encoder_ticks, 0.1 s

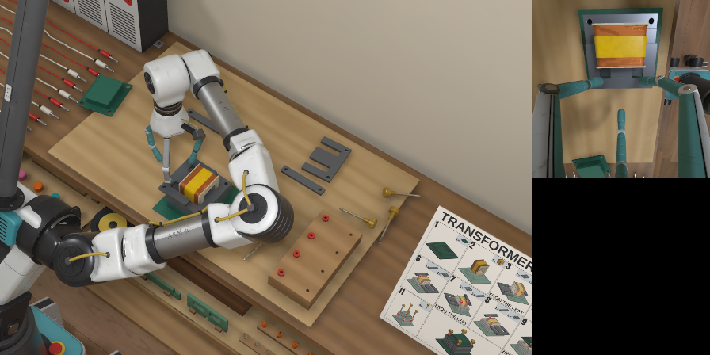R joints 155 49 -103 116 -60 97 95, 473 -152 893, 0 -3 -100, -87 50 -2, 72, tips 0 -43 200, 37 21 200, -36 21 200. Torso joints 82. Base. Camera -334 -905 2343, 51 31 -80, 59 -80 6
3811,2611,877,3366,1368,3155,3125,72,0,-43,200,37,21,200,-36,21,200,82,0,0,2048

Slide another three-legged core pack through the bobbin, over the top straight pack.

3792,2572,888,3367,1374,3116,3150,75,0,-44,200,38,22,200,-38,22,200,82,0,0,2048
